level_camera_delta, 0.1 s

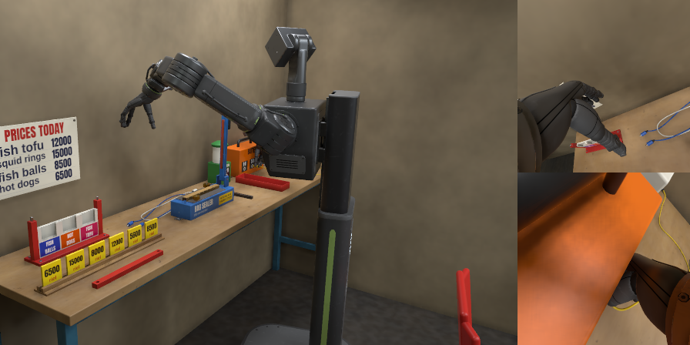R 12 580 2303, -26 90 -34, 46 43 78, 7, tips 13 29 105, 20 49 106, 6 48 105, -8 37 47, -19 35 42. L -390 273 1575, 0 100 0, 97 0 -25, 81, tips 13 10 103, 18 -89 104, 3 -90 105, -11 -90 102, -24 -88 86. Base. Camera 627, 1 26 97, 100 -4 0

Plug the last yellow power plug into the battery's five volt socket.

R495500502500506500493t505525490i498487494m499490495r500500500l500500500 L500500500 B500500500
